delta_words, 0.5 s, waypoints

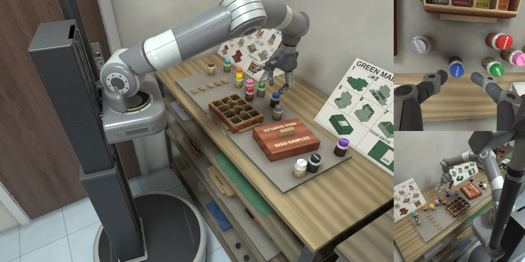R 334 654 1050, -6 99 9, -47 -11 87, 42, tips 0 -34 176, 30 124 157, 0 32 178, -30 124 157. Base. Camera 1633, -2 65 76, 100 3 0

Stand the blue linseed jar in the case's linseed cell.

R right 7 down 4 away 4 tipright 1 open 1t500500500i500500500m500500500r500500500 B500500500
